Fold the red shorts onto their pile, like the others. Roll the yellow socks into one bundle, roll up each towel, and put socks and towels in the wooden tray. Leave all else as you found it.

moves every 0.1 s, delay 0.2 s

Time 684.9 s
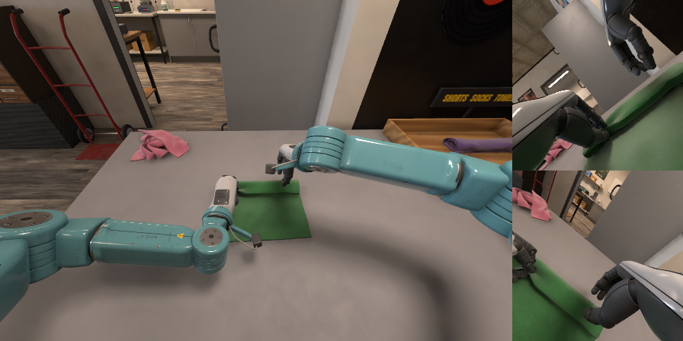C543 R518599353490599504495496600027t515526624i521568626m504568625e591555296 L484610347506574567504567426000t516463625i522447626m507448626e410576289 E500543

R500505516489500500500
R500504512492500500500
R500502506496500500500
R500501502
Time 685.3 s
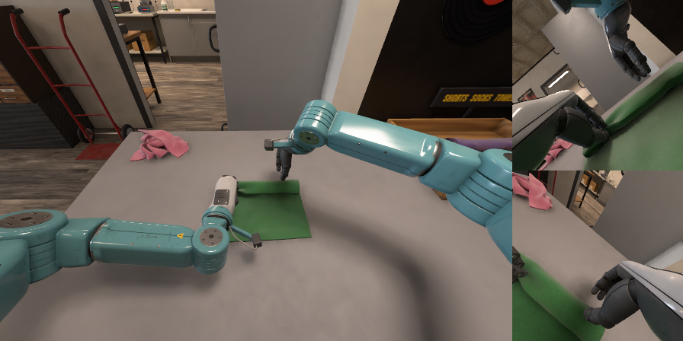C543 R518601359491599486495513599027t515526624i521568626m504568625e584554299 L484610347506574567504567426000t516463625i522447626m507448626e410576289 E500543

hold
hold
R500500500
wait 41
R500502500
R500505499500501500500
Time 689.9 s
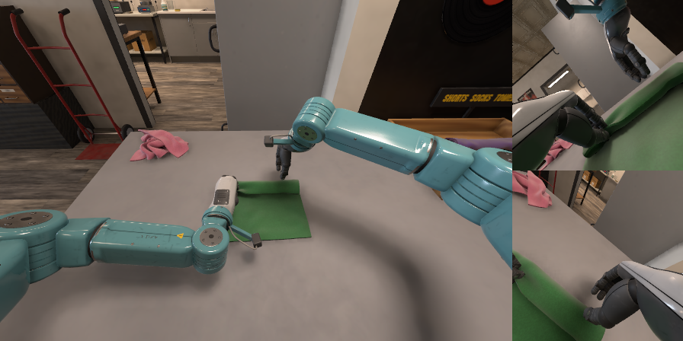C543 R518601359491599486495514599027t515526624i521568626m504568625e584554299 L484610347506574567504567426000t516463625i522447626m507448626e410576289 E500543

R501509498
R501512498500501499500
R500513498
R500513499500501500500
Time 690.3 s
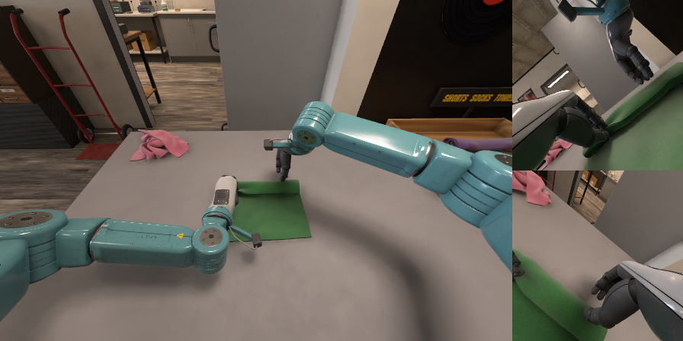C543 R518604359491599486496514599027t515526624i521568626m504568625e584555299 L484610347506574567504567426000t516463625i522447626m507448626e410576289 E500543

R500512499501501500500
R500512499502500500500e502503499
R500510499503500500500
R501507499
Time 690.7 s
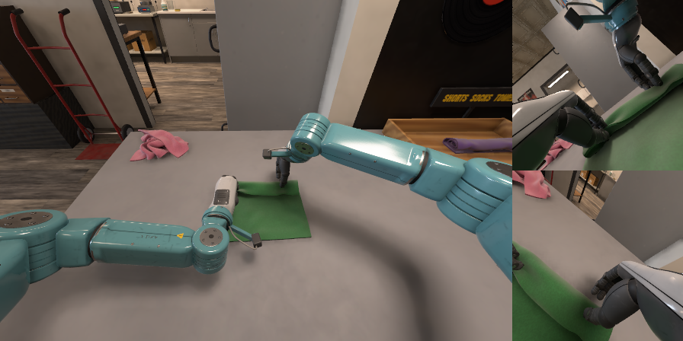C543 R518610358491599487497513599027t515526624i521568626m504568625e584558298 L484610347506574567504567426000t516463625i522447626m507448626e410576289 E500543

R500504499501500500500
R500503500
hold
hold
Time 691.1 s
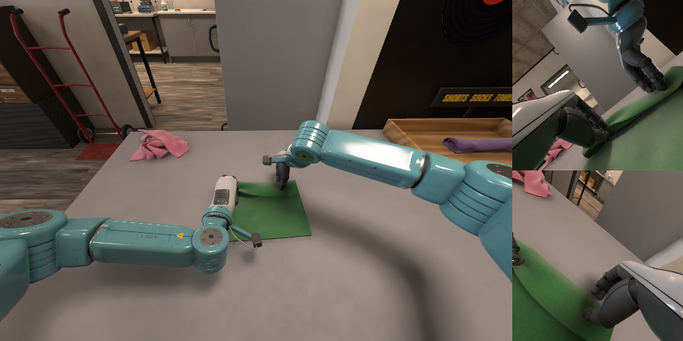C543 R518612358491599489497510599027t515526624i521568626m504568625e585558298 L484610347506574567504567426000t516463625i522447626m507448626e410576290 E500543

hold
R500502500497500500500t499503500i500496500m500497500
R500502500495500500500t500505500i500494500m500495500
R500502500494500500500i500494500m500495500
R500502499494500500500t500504500i500494500m500495500
R500502499494500499500t500505500i500494500m500494500
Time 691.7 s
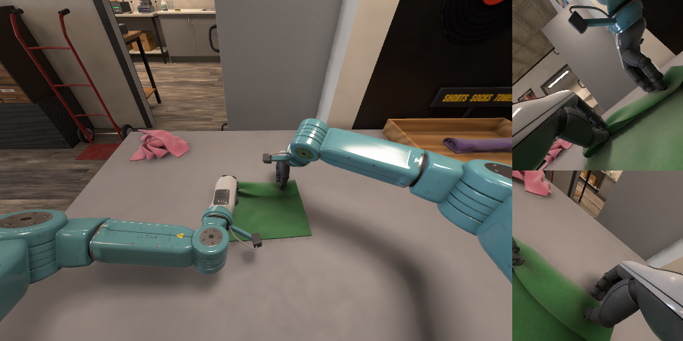C543 R518612358491598484497515599021t515528624i521563626m504564625e583558299 L484610347506574567504567426000t516463625i522447626m507448626e410576289 E500543

R500502499493500499500i500493500m500494500
R500502499493500500500t500506500i500492499m500494499
R500502499494500500500t500502499i500491499m500493499
R500502499496500500500t500502499i500491498m500493499
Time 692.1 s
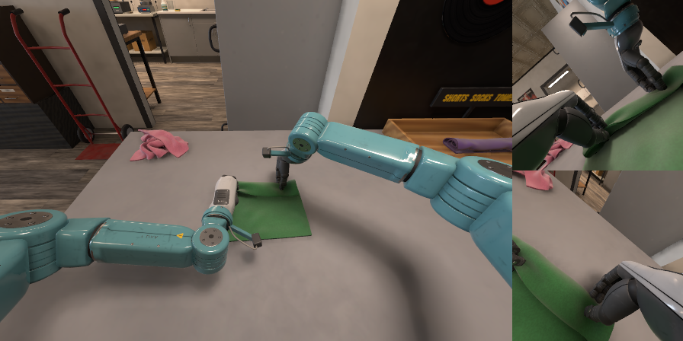C543 R518612358491596475497525597015t515529625i521558627m504560626e581557300 L484610347506574567504567426000t516463625i522447626m507448626e410576289 E500543

Ri500491498m500493499
Ri500492498m500493499
Rm500494499
Ri499497499m500496499
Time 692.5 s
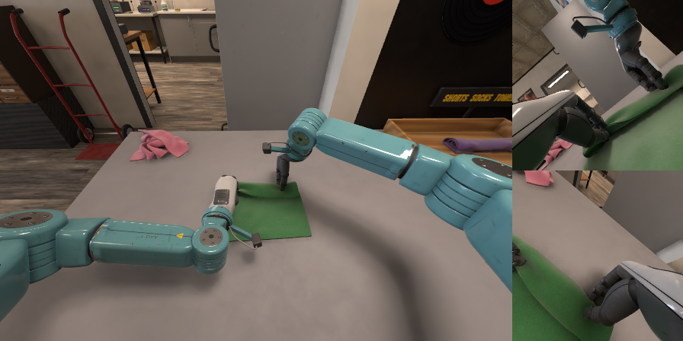C543 R518612357491595471497529596011t515527625i522552626m504553626e579557300 L484610347506574567504567426000t516463625i522447626m507448626e410576289 E500543

Rt502518495i498490496m501496497
Rt503530490i497483492m501492495
Rt504538485i497478489m501490494
hold
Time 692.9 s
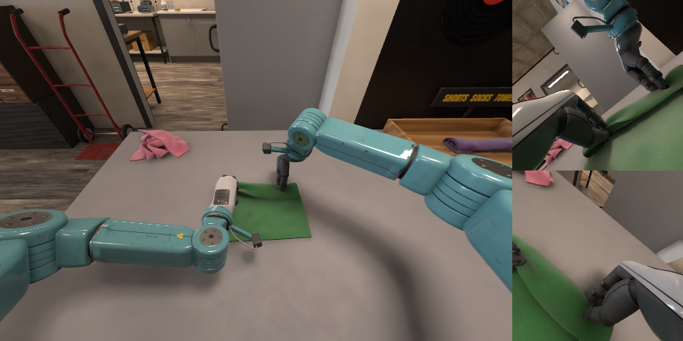C543 R518612357491595471497529596007t515527625i521549625m504550625e579557300 L484610347506574567504567426000t516463625i522447626m507448626e410576289 E500543

Ri497480489m501491495
Rt505533486i497479489m502490496
Rt505534485m502490495
hold
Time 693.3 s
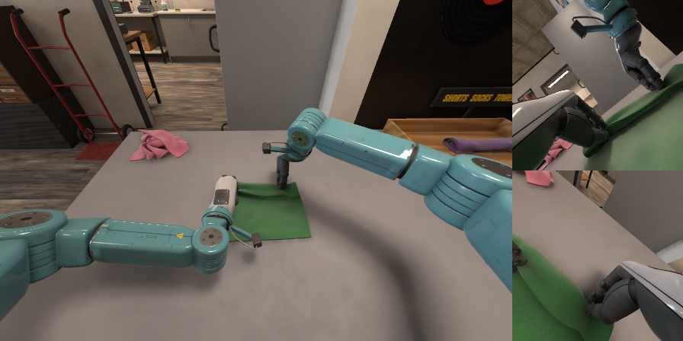C543 R518612357491595471497529596000t514533624i521547624m503548624e579557300 L484610347506574567504567426000t516463625i522447626m507448626e410576289 E500543

Rt505535485m502490495
hold
Rt504534485m500489494
hold
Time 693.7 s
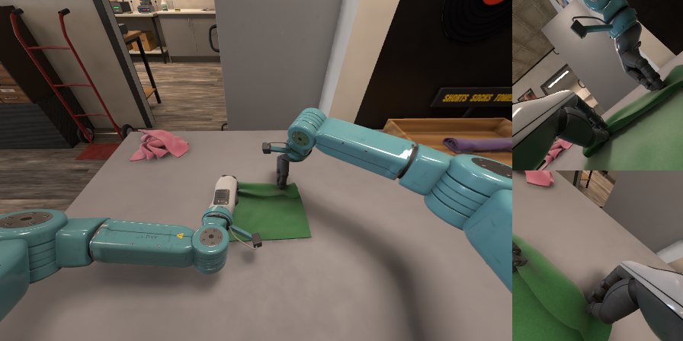C543 R518612357491595471497529596000t515533624i521547624m505547625e579557300 L484610347506574567504567426000t516463625i522447626m507448626e410576289 E500543

R500502500
hold
Rt504535485m501489494
hold
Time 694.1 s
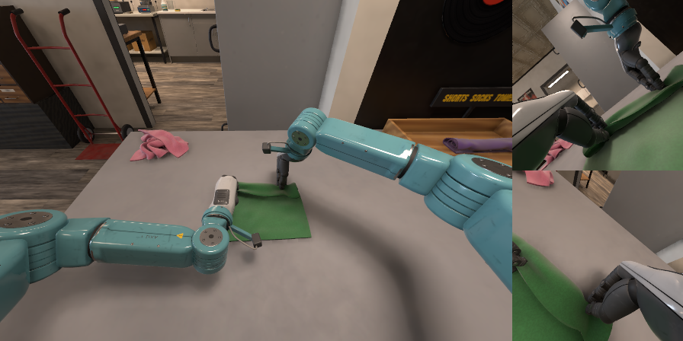C543 R518612357491595471497529596000t515533624i521547624m504547625e579557300 L484610347506574567504567426000t516463625i522447626m507448626e410576289 E500543

hold
Rm500488493
hold
hold
hold
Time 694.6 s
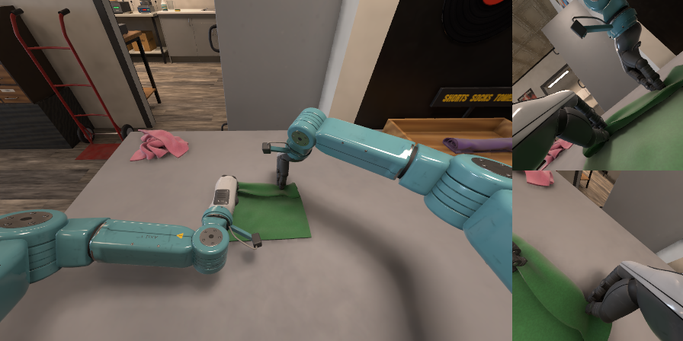C543 R518612357491595471497529596000t515534625i521547625m504547625e579557300 L484610347506574567504567426000t516463625i522447626m507448626e410576290 E500543

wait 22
L500498500t503465483
L500497500t502473487i498519491m498507495
L500498500t500491495i499503497m498497498
L500499500t499506499i500490500m498489500
Lt500508499i501485500m499488500
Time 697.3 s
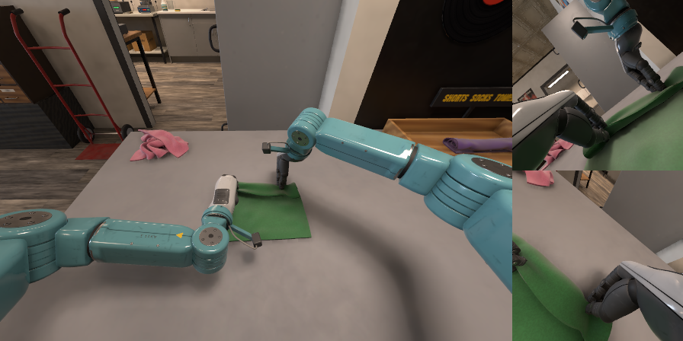C543 R518612357491595471497529596000t515534625i521547625m504548625e579557300 L484609347506574567504567426000t516463625i521447626m507448626e410576290 E500543

Lt500510500i501488499m499490500
Lt500506500i500495499m499496500
Lt500502501i500501500
Lm500501500
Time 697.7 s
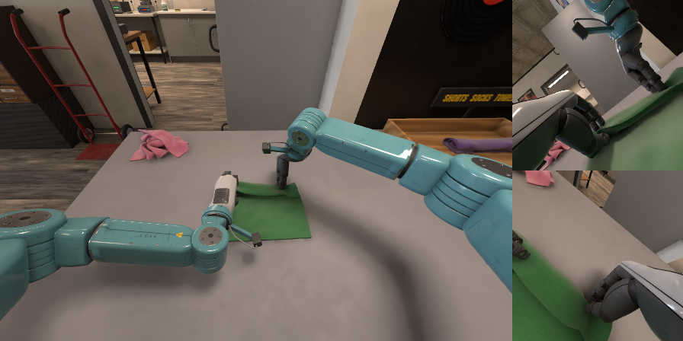C543 R518612357491595471497529596000t515534625i521547625m504548625e579557300 L484608347506574567504567426019t515469624i521435626m504436625e410576290 E500543

Lt500499500
L500499495t500499500
L500498490e499499500
L500497489499500500500e499498500
L500495490497500500500e498497500
